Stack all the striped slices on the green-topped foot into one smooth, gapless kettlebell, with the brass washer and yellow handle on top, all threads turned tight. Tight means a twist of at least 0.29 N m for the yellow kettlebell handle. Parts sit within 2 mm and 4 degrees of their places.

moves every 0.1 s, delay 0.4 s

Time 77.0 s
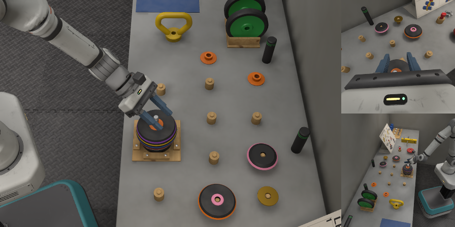C555 R501752412569560460450500413045e411643417

R531518459499507499500
R531518460499507499500
R531518460500507499500
R530518462500506500500
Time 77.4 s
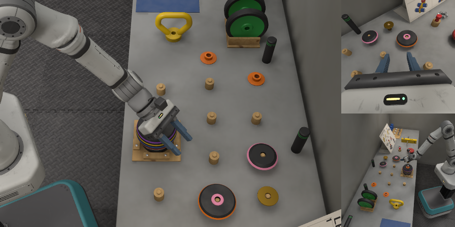C555 R515760395565559453441500419045e426650413

R525517467500504500500
R519516475499503499500
R511513486499502499500
R505511495
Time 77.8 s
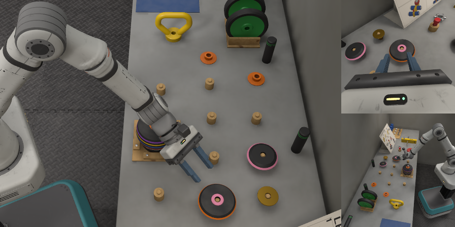C555 R529768378560558446433501426045e440660406

R501506499
hold
hold
hold
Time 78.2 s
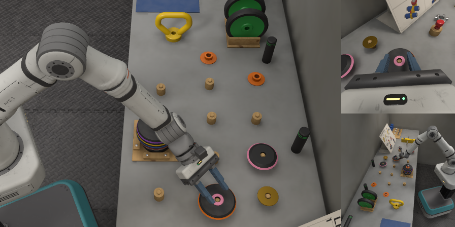C555 R536775369558558443430500429045e446666403

R499502499
R498504499501500501500
R499505499
R500505500
R500505500
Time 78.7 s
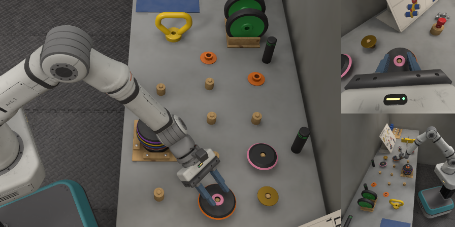C555 R536776369558558443430500429045e447667403

R500504500
R499504500
R499506500
R500500500
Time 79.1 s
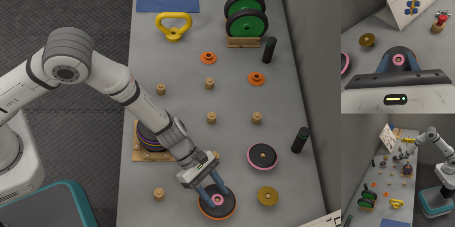C555 R536778369558559443430500429045e448668403

hold
hold
hold
hold
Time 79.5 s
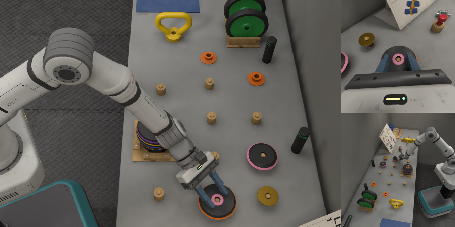C555 R536778369558558443430500429045e448668403

hold
R500500500500500500460
R500500500500500500460
R500501500500500500460
R500501500500500500464
hold
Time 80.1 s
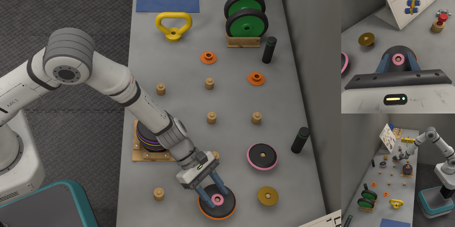C555 R536778369558559443430500429045e448668403

hold
R500497500
R500490500
R499480501
R497470503500499499500
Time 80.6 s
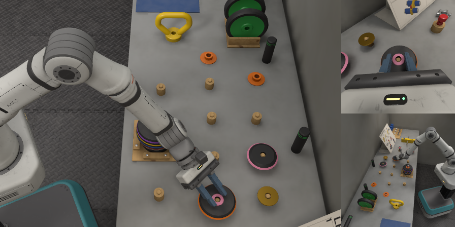C555 R536778369558558443430500429034e448668403

R491466511500498499500
R483467522500497499500
R476471531499495499500
R472476536499494500500
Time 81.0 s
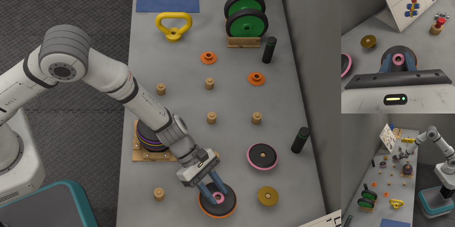C555 R536772370558559444430500428034e444664403

R471480538500493500500
R470482539500493500500
R470483539500493500500
R470483539500493499500
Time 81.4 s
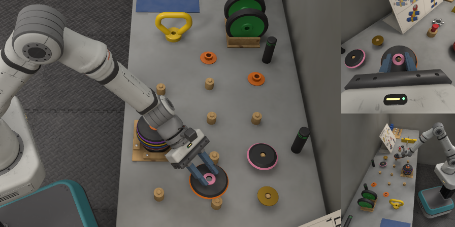C555 R526760381562559448435500424034e431653408

R470483539500492499500
R469483539499492500500
R469485539499493500500
R470488539500494500500
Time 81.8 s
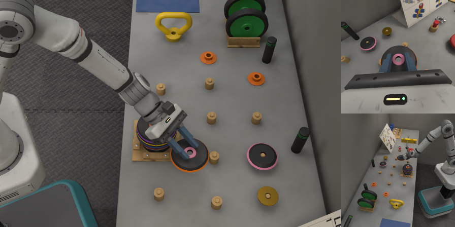C555 R511752400568559456445501417034e417645413

R474493535500495500500
R478500528500496499500
R485506519500497499500
R492509510
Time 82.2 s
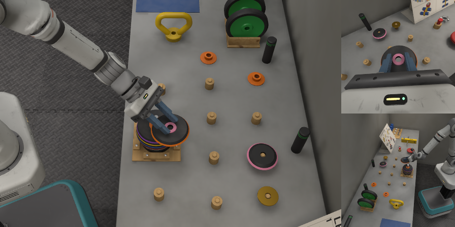C555 R500747414571559462453500412034e404640416

R497507504
hold
hold
hold
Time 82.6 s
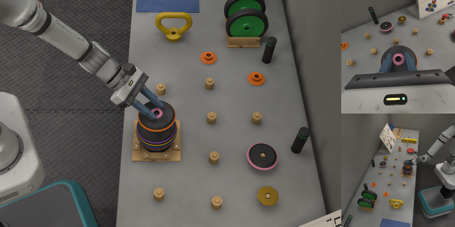C555 R493749423573558465456500410034e401639418

R500501500
R500503501
R500505501
R499506500
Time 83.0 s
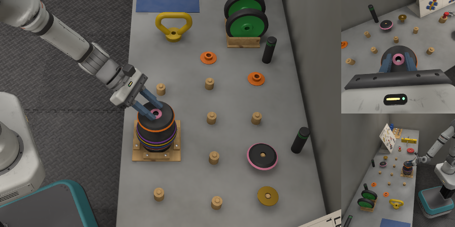C555 R492750423573559465457500410034e402640419

R499508500
R499510500
R500512500
R499513500
